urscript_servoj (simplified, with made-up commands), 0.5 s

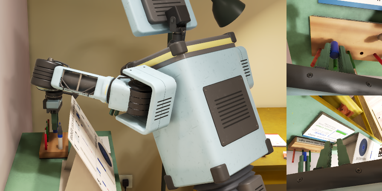R joints 97 36 -73 103 102 -68 -44, 464 -37 119, -16 62 -77, -97 -24 0, 13. L joints 127 27 -115 78 -77 73 -90, 591 183 82, -1 0 -100, -67 74 0, 18. Torso joints 405. Base. Camera -867 1301 762, 63 -72 -29, -75 -66 3
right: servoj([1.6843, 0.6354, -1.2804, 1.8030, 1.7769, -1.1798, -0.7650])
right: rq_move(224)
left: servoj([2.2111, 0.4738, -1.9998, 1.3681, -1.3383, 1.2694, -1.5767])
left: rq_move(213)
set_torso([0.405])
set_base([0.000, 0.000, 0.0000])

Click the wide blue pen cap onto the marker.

right: servoj([1.6806, 0.6350, -1.2821, 1.8009, 1.7760, -1.1782, -0.7676])
left: servoj([2.4090, 0.7170, -1.9689, 1.7437, -1.3178, 1.3893, -1.5661])
left: rq_move(255)
set_torso([0.406])
set_base([0.000, 0.000, 0.0001])
